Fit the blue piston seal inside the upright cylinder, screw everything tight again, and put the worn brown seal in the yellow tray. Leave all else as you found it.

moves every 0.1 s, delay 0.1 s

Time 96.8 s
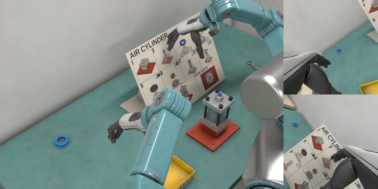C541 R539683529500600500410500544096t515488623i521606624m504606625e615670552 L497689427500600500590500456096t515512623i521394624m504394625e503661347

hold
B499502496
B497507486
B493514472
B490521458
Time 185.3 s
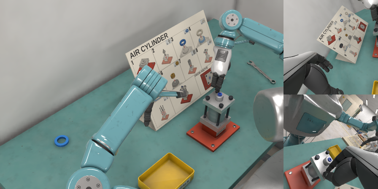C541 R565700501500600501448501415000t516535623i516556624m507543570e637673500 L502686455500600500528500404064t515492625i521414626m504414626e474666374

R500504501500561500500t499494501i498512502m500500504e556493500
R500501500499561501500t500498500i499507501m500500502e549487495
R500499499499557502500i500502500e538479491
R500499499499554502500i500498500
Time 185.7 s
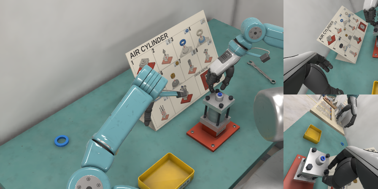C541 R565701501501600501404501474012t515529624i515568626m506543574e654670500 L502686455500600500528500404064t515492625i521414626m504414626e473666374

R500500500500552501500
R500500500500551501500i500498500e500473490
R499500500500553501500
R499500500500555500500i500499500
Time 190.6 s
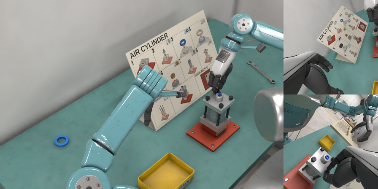C541 R565701501501600501417502445005t515533624i515563626m507544569e649672501 L502686455500600500528500404064t515492625i521414626m504414626e473666374

R500499500500557502500e537478491
R500499500500553502500m500500501
R500499499500552501500t500499500m500500502e512472489
R499500499500552501500t500498500m500500502
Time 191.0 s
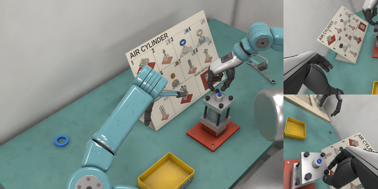C541 R565701501501600500402501521008t514531624i515565625m507544570e660663497 L502686455500600500528500404064t515492625i521414626m504414626e474666374

R499500499500553501500i500499500m500500502
R500500500500555501500m500500502e477470490
R499499500500557501500m500500502
R499499500500560500500m500500502
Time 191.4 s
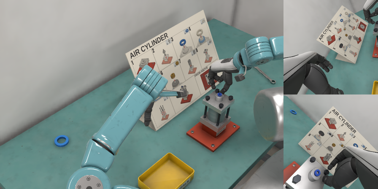C541 R565701501500600500445500584009t514530624i515564625m507543572e652651493 L502686455500600500528500404064t515492625i521414626m504414626e474666374

R499500500500561500500e446476484
R500500500500562499500e443478479
R500500499500563499500t501499501
R499500499500563499500t502498501e446498482
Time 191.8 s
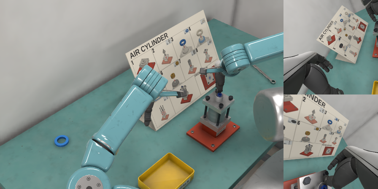C541 R565701501499600500531500595009t514530624i515564625m507543573e630643486 L502686455500600500528500404064t515492625i521414626m504414626e474666374

R500501499500562499500e450502482
R500500499500562499500t501500500m499500501e454506482
R500500499500558500500t500505500i500496500e462510486
R499501499500550500500e469508485
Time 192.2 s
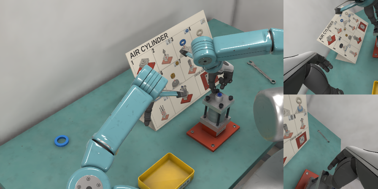C541 R565701501500600500589500545010t515529624i515564625m506543574e615644480 L502686455500600500528500404064t515492625i521414626m504414626e474666374

R500501500500535500500t500505500i501496500e478502486
R500499499500517500500t500501500i500499500
R500500500500505500500t500504499i500496499m500500499
Rt501509497i501492497m500500497
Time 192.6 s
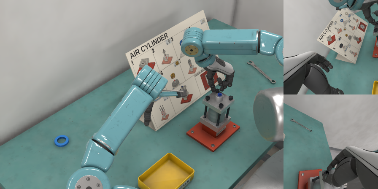C541 R565701501500600500600500504003t515533624i516560625m506543574e606646475 L502686455500600500528500404064t515492625i521414626m504414626e474666374

Rt501513496i502488496
R500500500500497500500m500500497
R501500500500477500500t501513496i502489496m500500497e512492503
R500500500500454500500m500500497
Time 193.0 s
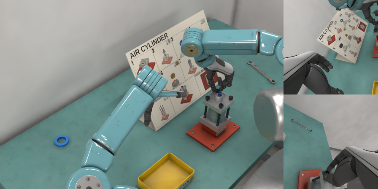C541 R565701501500600500599500517001t515535624i516557624m506543570e607645475 L502686455500600500528500404064t515492625i521414626m504414626e473666374

R500500500500441500500m500500497
R501500500500438500500m500500497
R501501500500438500500
R501501500500439500500m500500497e552499520
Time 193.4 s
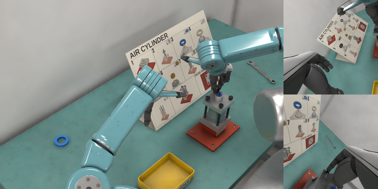C541 R565701501500600500560500580001t515535624i516557624m506544567e618639477 L502686455500600500528500404064t515492625i521414626m504414626e473666374

R501501500499439500500
R501501501499438500500m500500497e558513521
R501501500499438500500
R501501500499439500500
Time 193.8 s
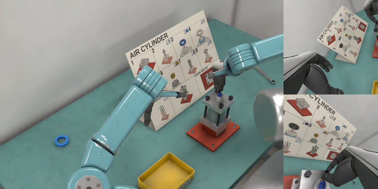C541 R565701501501600500464500593000t516536624i516557624m506544564e646643488 L502686455500600500528500404064t515492625i521414626m504414626e473666374

R501501501499442501500t500509497i501492498m500501499e545529515
R501502501499446501500t500503499i500497499m500501501
R501503501499449500500i500497499m500500503
R501503501499450500500e508541517
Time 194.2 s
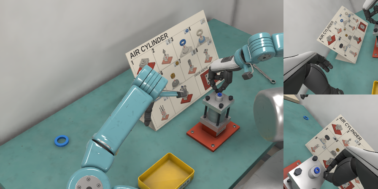C541 R565700501501600501412500547000t516538623i516558625m506544564e658651493 L502686455500600500528500404064t515492625i521414626m504414626e473666374

R501503502499450500500i501496499m500500503e497548519 Le500499500
R501503502499448500500
R501504501499445499500m500500502
R500504501499442499500i500495499
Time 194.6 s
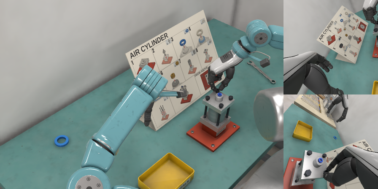C541 R565700501500600502403500475000t516538623i516558625m506544567e658668499 L502686455500600500528500404064t515492625i521414626m504414626e474666374

R500504501498440499500
R500504501498447499500t499501500
R501504500499459499500i501496499e458501497
R501503500499473499500i500498500e471498496
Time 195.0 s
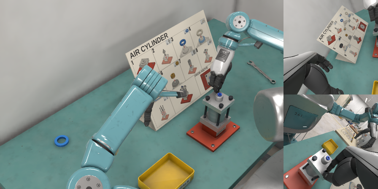C541 R565700501499600501454500411000t516537624i516558625m506544568e636673500 L502686455500600500528500404064t515492625i521414626m504414626e474666374

R501503501499486499500t501500500i500501500
R501503501500514498500t501499500i500501500
R501503501500542498500t501498500i500502500e542500505
R501503501499558499500t500497500i500502500
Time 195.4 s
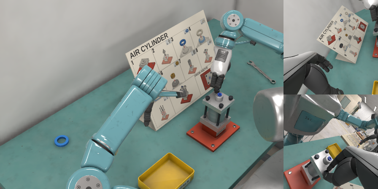C541 R565701501500600502441501419002t516536624i516561625m506544568e640673501 L502686455500600500528500404064t515492625i521414626m504414626e473666374

R501502500499562500500i500502500e554492498
R500500500499560501500i500501499
R500499499499556502500e533476490
R500500499499553501500
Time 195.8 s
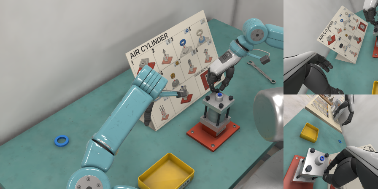C541 R565701501501600501400501490005t516534624i516563625m506544568e658667499 L502686455500600500528500404064t515492625i521414626m504414626e474666374

R500500500499552501500t499498500m500500502
R500501500499552501500t499497501e496472490
R500500500500554501500t499497501i499501501m500500502
R500499500500556500500t499497501m500500502
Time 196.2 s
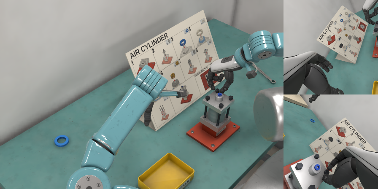C541 R565701501501600500421501561008t516531624i516564625m506544570e657655495 L502686455500600500528500404064t515492625i521414626m504414626e474666374

R499500500500559500500m500500502e459472489
R499501501500561500500t500499500m500500502
R499500500500562500500m500500502e445475481
R500500500500562500500m500500502
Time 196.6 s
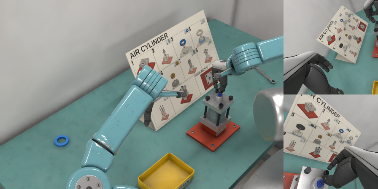C541 R565701501499600499495501600009t515531624i515564626m506544572e639645489 L502686455500600500528500404064t515492625i521414626m504414626e474666374

R500500499500563499500m500500502e444491480
R500501499500563499500t501499500
R499500499500562499500e451503481
R500501499499561499500t500502500i500497500e457508483
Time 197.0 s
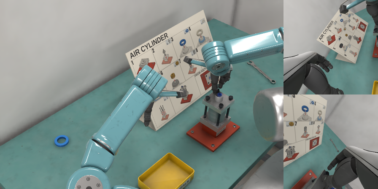C541 R565701501499600500568500574010t515529624i515564626m506544574e622643483 L502686455500600500528500404064t515492625i521414626m504414626e474666374

R499500499500555499500t500505500i501494500e466511486
R500501499500546499500t500505500e471507485
R500500500500528500500t500501500i500498500e482500486
R500499500500511501500t500505498i501495498m500500499
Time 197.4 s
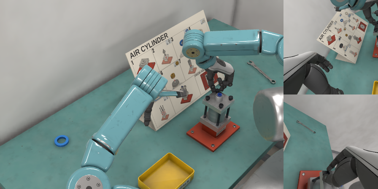C541 R565701501500600500600500509004t515532625i516559626m506544574e607646476 L502686455500600500528500404064t515492625i521414626m504414626e474666374

R500500500t501511496i502489496m500500497
Rt501514496i502486495
Rt501513496m500500497
R500500500500490499500m500500497e505499503
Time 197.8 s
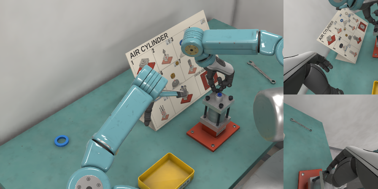C541 R565701501500600500600501504001t516535624i516557625m506544571e606646474 L502686455500600500528500404064t515492625i521414626m504414626e474666374

R500500500500468500500m500500497
R500500500500448500500m500500497
R500500500500439500500
R500500500500438500500m500500497
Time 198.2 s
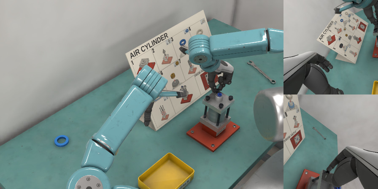C541 R565701501500600500578500563001t516534624i516557625m507544568e615640476 L502686455500600500528500404064t515492625i521414626m504414626e474666374

R501500500500438500500e550496519
R501500500500438500500m500500497
R501501500499439501500
R501500500499439501500m500501498e558514520
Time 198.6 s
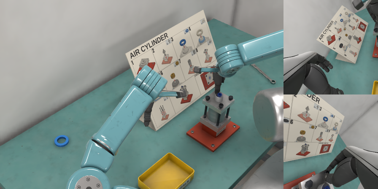C541 R565701501501600500510500599001t516534624i516557625m507544565e631639482 L502686455500600500528500404064t515492625i521414626m504414626e473666374

R501501500500438500500
R501501500500439500500e551528517
R502501500499444500500
R502501501499447500500
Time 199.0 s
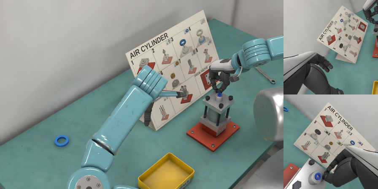C541 R565701501501600500424500564001t516535624i516558625m507545564e656650492 L502686455500600500528500404064t515492625i521414626m504414626e473666374

R501501501499449500500
R501501501499450501500e504542517
R501501502499450500500e492544517
R502501502499447500500
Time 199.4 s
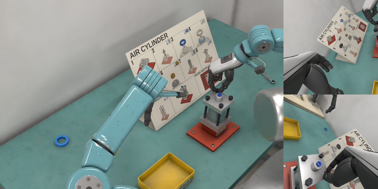C541 R565701501500600501400500497001t516536624i516558625m507545564e659666498 L502686455500600500528500404064t515492625i521414626m504414626e474666374

R501501502499444500500
R501501502499441500500
R501501502499443500500
R500501501499452499500t499510497m500500499e451503498
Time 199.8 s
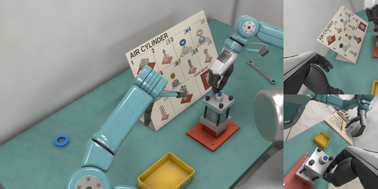C541 R565701501499600501427500431001t516536624i516559626m507545564e648673501 L502686455500600500528500404064t515492625i521414626m504414626e474666374

R500501501500464499500t499506498i502490497
R500501501500478499500t500502499i500498499m500500501
R501501501500496499500t500499500i500501500m500500501
R501501501500526499500t500499500i499501500e525497504
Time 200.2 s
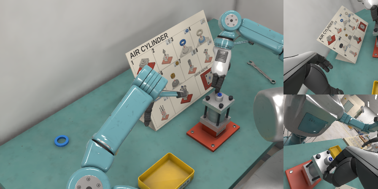C541 R565701501499600500463500407003t516535624i516560626m507545564e633674500 L502686455500600500528500404064t515492625i521414626m504414626e474666374

R500500501500550499500t500498500i500501500
R501500501500561500500t500497500i500502500
R500500500499561501500i500502499e552487495
R500500500499558501500t500499500
